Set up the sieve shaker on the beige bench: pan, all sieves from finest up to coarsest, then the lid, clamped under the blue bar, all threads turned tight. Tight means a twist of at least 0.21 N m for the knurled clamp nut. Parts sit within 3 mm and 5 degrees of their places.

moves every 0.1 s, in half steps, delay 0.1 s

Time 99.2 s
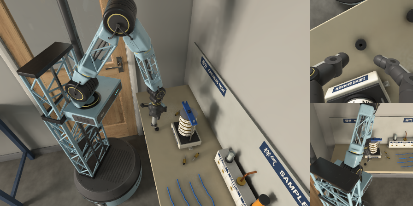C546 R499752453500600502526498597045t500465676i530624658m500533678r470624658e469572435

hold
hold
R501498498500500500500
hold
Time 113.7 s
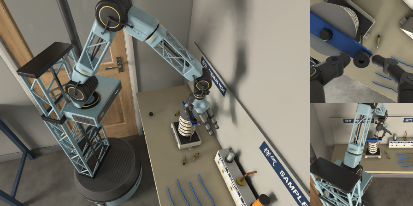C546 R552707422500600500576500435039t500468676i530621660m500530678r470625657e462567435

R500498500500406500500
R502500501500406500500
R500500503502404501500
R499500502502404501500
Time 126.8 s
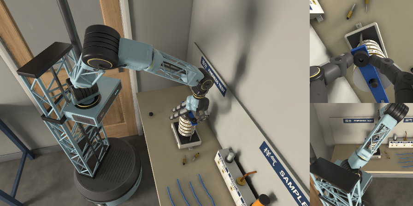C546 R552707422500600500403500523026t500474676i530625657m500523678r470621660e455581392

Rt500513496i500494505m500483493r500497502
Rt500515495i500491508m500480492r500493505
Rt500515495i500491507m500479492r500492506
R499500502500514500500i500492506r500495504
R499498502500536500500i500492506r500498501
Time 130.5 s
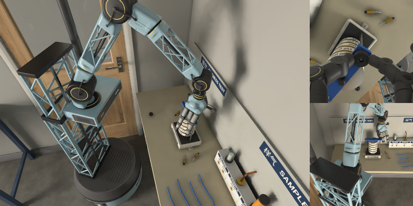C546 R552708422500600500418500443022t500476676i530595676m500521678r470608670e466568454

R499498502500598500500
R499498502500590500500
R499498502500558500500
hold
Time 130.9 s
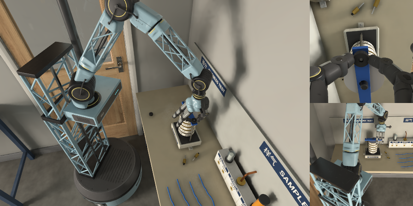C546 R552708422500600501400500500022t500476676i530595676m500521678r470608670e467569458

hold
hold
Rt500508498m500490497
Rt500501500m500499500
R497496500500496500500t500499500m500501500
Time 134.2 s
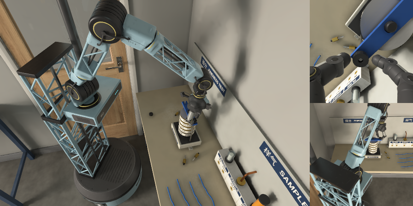C546 R552707422500600500557500582039t500468676i530625657m500530678r470625656e459570417

R497500500502406501500
R498502499502404501500
R500500500501402498500
R500500500501400498500
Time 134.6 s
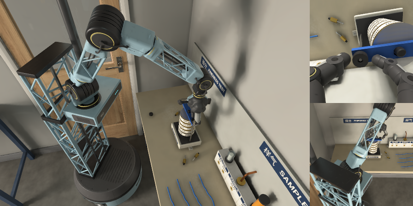C546 R552707422500600500481500598039t500468676i530625657m500530678r470625656e457573406

R498500499500400500500
R498500499500400500500
R500500500500402500500
R500500500502404501500
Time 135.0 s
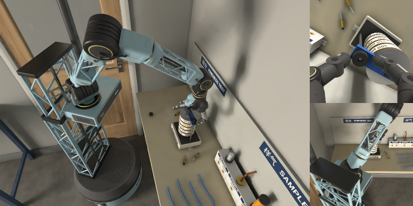C546 R551707422500600500426500567039t500468676i530625657m500530678r470625656e456576399

R500502500502428501500
R500502500500466500500
hold
hold
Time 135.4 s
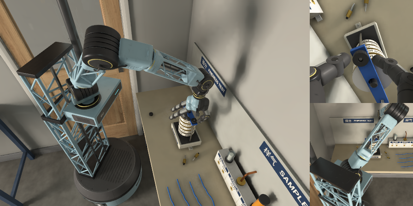C546 R551707422500600500403500522039t500468676i530625657m500530678r470625656e456581392

Rm500499500
Rt500503500m500496500
Rt500507500m500492500
Rt500510500m500495500
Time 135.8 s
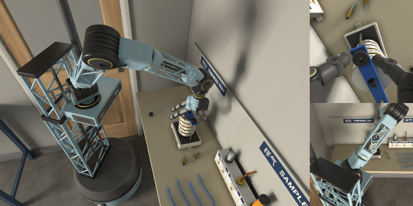C546 R551707422500600500403500523037t500468676i530625657m500529678r470625656e456581392

Rt500504500m500495500
Rt500500499m500498500
Rt500503498i500497502m500492497r500497503
Rt500510496i500493506m500484494r500493506
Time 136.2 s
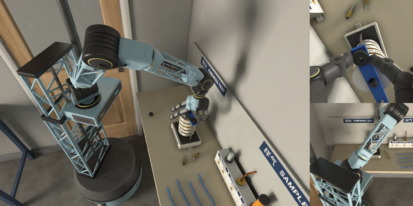C546 R551707422500600500403500523027t500473676i530625657m500523678r470625656e456581392

Rt500515495i500493506m500479491r500493506
R500498500500514500500t500510497i500492506m500487495r500492506
R500498500500536500500t500505499i500492506m500493498r500492506
R499498502500562500500i500492506r500492506
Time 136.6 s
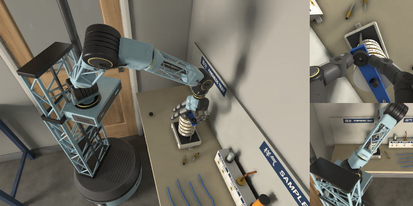C546 R551707422500600500405500530024t500474675i530616664m500521677r470617663e456580392

R499498502500582500500t500507498i500492505m500491497r500492505e501480534
R499498502500594500500t500509498i500492505m500488496r500492505
R500498500500596500500t500511497i500492505m500486495r500492505
R499498502500598500500t500512496i500492505m500483494r500492505
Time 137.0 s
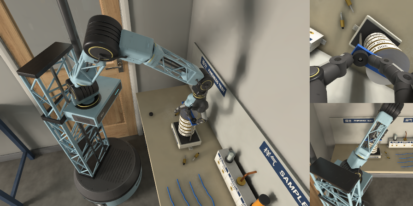C546 R552707422500600500438500578024t500474676i530607670m500521677r470607670e456576399

R499498502500598500500t500513495i500492505m500481492r500492505
R499500502499598502500i500494503r500494503
R499498502499596502500m500482493
R499498502500596500500i500498501
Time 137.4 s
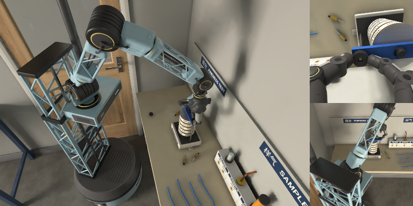C546 R552708422500600500512500599023t500474675i530598675m500520677r470598675e458572411

R497498500500598500500i500497501r500498501
R497498500500598500500
R499498502499598502500
R499498502499598502500
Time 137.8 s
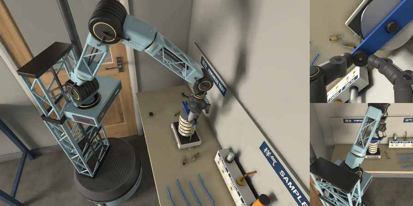C546 R552708422500600501568499574023t500474675i530595676m500521677r470597676e459570418

R499498502500598500500
R497498500500596500500e504492531
R497498500500596500500
R499498502499598502500
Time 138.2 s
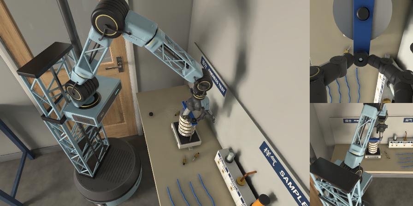C546 R552708421500600501599500512023t500475675i530595676m500521677r470596676e460568425

R499498502499598502500
R499498502500596500500
R499498502500596500500
R499498502500598500500
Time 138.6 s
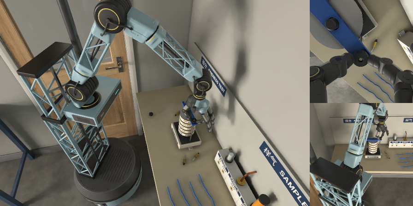C546 R552708421500600501583500445023t500475675i530595676m500521677r470596676e461567432

R499498502499598502500
R499498502499596502500
R499498502500596500500e506500528
R499498502500596500500
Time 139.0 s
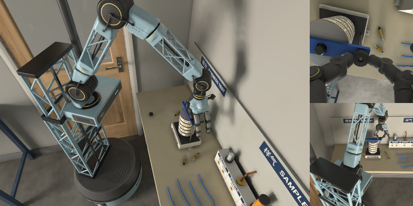C546 R552708421500600500518500402023t500475675i530595676m500521677r470596676e463567441

R499498502500598500500
R499498502499598502500
R499498502500596500500
R499498502500596500500
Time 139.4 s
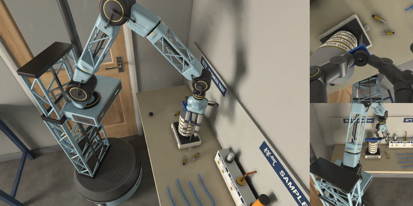C546 R551708421500600500458500409023t500475675i530595676m500521677r470596676e464567446

R499496502500596500500
R500498500499598502500
R500498500498598499500
R500496500498596499500e504504531
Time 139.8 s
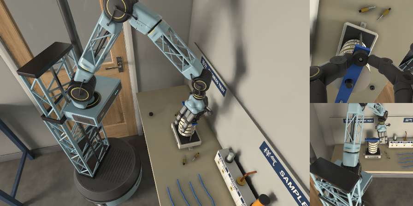C546 R551708422500600501409500459023t500475675i530595676m500521677r470596676e466568454

R500496500500590500500
R500498500500558500500
hold
hold
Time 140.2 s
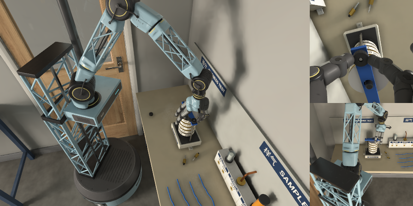C546 R551708422500600500400500510023t500474675i530595676m500521677r470596676e467569460

Rt500508498i500499500m500488496r500499500
R498496499500500500500t500504499m500493498
Rt500502499m500498499
Rt500500499i500501500m500500499r500501500
Rm500500499
Rt500500499m500501500
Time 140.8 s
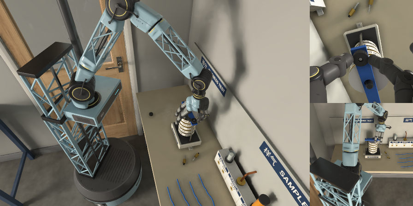C546 R551708422500600500400500510026t500473675i530595676m500522677r470596676e467569460

Rt500499500
Rt500497500m500503500
Rt500492500i500510495m500508500r500509495
Rt500491500i500517491m500509500r500516491
Rt500494501i500523486r500521487
Rt500498501i500516489r500519487
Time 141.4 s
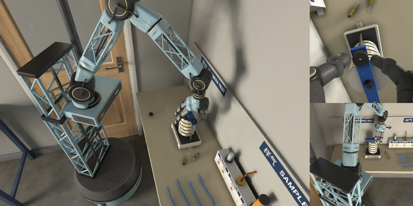C546 R551707422500600500400500510039t500467675i530603673m500529678r470603673e467569460

Ri500512491r500510492
R500496500i500508493r500506495
R500476500i500506495m500501500r500505496
R499454502500498500500r500505496
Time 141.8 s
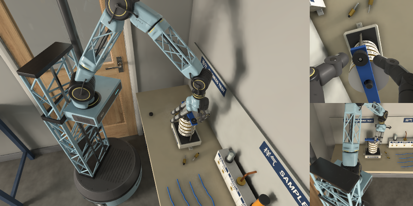C546 R551707422500600500400500510044t500465676i530622660m500532678r470618663e467569460

R493440505500488500500i500504496r500505496
R486442514500478500500
R468458534500464500500
R451480553500450500500i500504496
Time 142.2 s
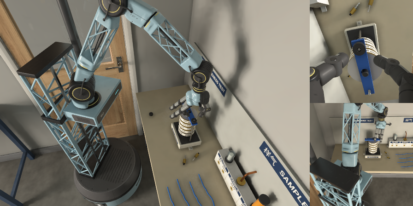C546 R550697423500600500400500501045t500465676i530622659m500533678r470623658e460564460

R437502567499436502500i500503497r500502498
R433520572499428502500
R436530572502424501500
R438534566502424501500r500503497
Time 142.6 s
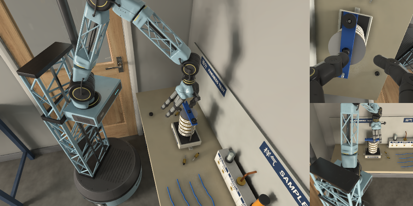C546 R538696436500600500409500459045t500465676i530621660m500533678r470623659e448558460

R442536561502424501500i500503497
R446538559502424501500
R448540556502424501500
R449542554500424500500i500503497
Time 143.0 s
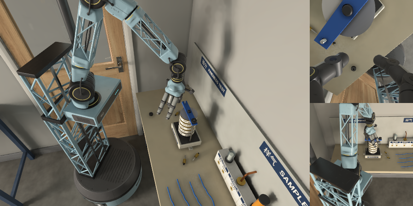C546 R525704449500600500445500417045t500465676i530620661m500533678r470623659e442555459

R451542553500424500500
R451542553502424501500i500503497
R452546551502424501500i500503497
R453548550500424500500i500503497
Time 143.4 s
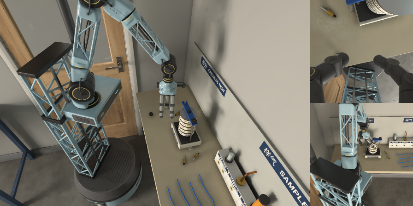C546 R515713460500600500498500400045t500465676i530619662m500533678r470623659e440555460

R453550550500424500500i500503497
R453550550502424501500
R453554550502424501500
R452560551502424501500
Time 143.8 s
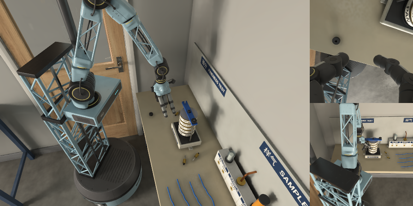C546 R504725472500600500557500418045t500465676i530616664m500533678r470623659e445557461

R452566551503424500500
R450572550503424500500
R454580545500428500500i500506495
R461584543500436500500
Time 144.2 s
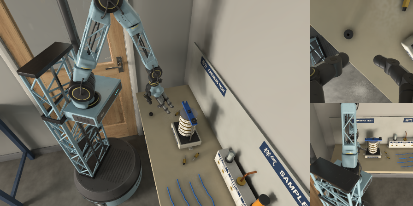C546 R495737481500600500589500455045t500465676i530616665m500533678r470623659e453561464

R474578530500452500500
R484566513502466501500i500505496
R492538504501482498500i500505496
Ri500505496
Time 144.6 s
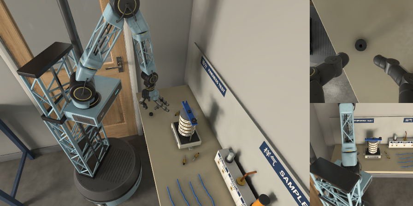C546 R488753487499600500600501491045t500465676i530619662m500533678r470623659e467571475

Ri500504496
R501498498i500503497
hold
hold
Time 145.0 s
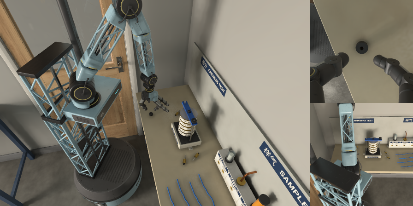C546 R488755487500600500600500494045t500465676i530623658m500533678r470623659e469572476

R500514500
R501532498
R503548500
R502552501
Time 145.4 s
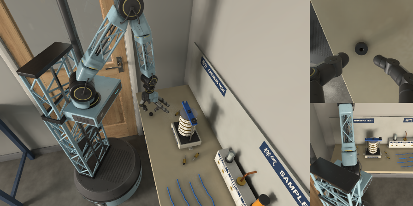C546 R488758487500600500600500494045t500465676i530624657m500533678r470623659e471575478

R500548500
R500540500500500500500
R500522500
hold
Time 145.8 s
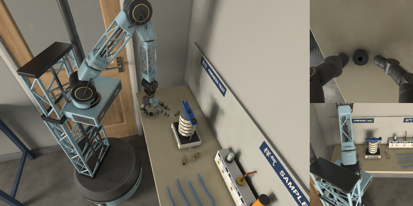C546 R489768488500600500600500494045t500465676i530625657m500533678r470623659e480584484

hold
R498504499
Rt500501500r500502498
Rt500505500m500496500
Rt500508500m500492500
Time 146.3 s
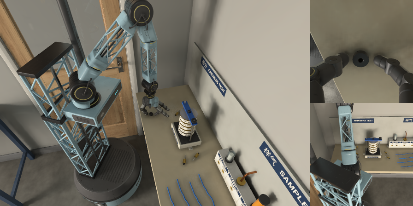C546 R489769488500600500600500494045t500465676i530625657m500533678r470622659e480584484

Rt500512500m500489500
Rt500512500m500489501
Rt500502500m500498500
Rt500506498i500496504m500492497r500500499
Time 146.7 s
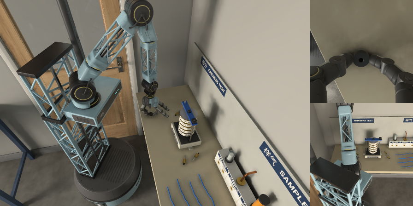C546 R488768488499600500600501494027t500474676i530625657m500524678r470622660e480584484

Rt500510496i500493506m500486494r500496503
R501500498t500511496i500493506m500484494r500493506
R501476498500492500500t500511497i500492506r500494505
R500448500500480500500i500492506r500495503
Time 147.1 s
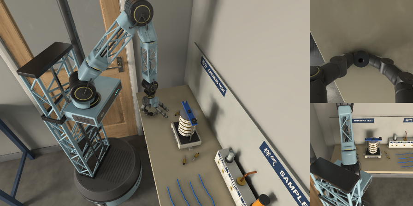C546 R489768488500600500600500494024t500475675i530618662m500522677r470614666e480584484

R501416498501460498500i500492506r500496503
R504402498500442500500i500492505m500485495r500497502
R508410496500438500500i500492505e431434420
R509424495500444500500i500492505e443452427
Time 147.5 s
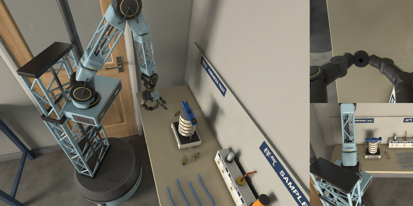C546 R489749487500600500595500531024t500475675i530607670m500522677r470608670e465568469

R510434497502446501500i500492505r500499500e452462429
R512438494500446503500e453470430
R512440491500446503500r500497502e457476435
R514442496500446500500r500494503e457478441
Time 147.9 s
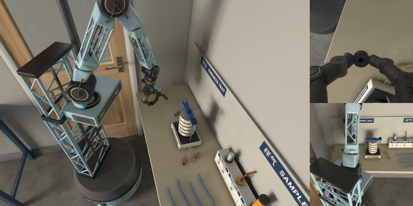C546 R491737486500600500579500562024t500475675i530601674m500522677r470607671e457562459

R515442494500444500500e457478448
R517442491502444501500r500497502
R519442489502442501500r500496502
R523442490502438501500
